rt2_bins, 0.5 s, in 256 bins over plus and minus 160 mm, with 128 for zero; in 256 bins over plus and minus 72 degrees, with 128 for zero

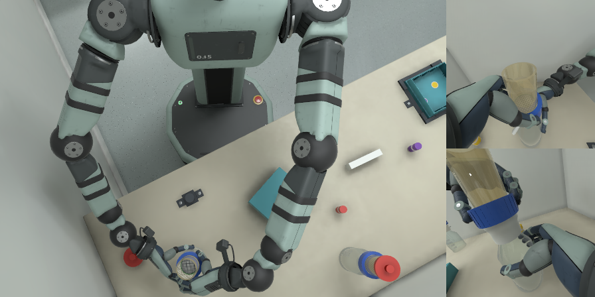R 603 -98 861, -8 93 -35, 100 8 -1, 64, tips 13 2 104, 18 77 106, 3 78 105, -11 77 102. L 603 -97 955, -44 -47 -76, -73 68 -1, 59, tips 13 -3 105, 17 -75 106, 3 -76 105, -11 -72 102. Base. Camera 512 -16 1906, -21 1 -98, 4 100 1

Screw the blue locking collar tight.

0 128 128 128 128 128 128 102 128 130 128 127 126 128 128 127 128 128 128 128 127 129 129 128 128 128 116 127 132 128 129 125 128 127 127 128 128 128 128 128 128 128
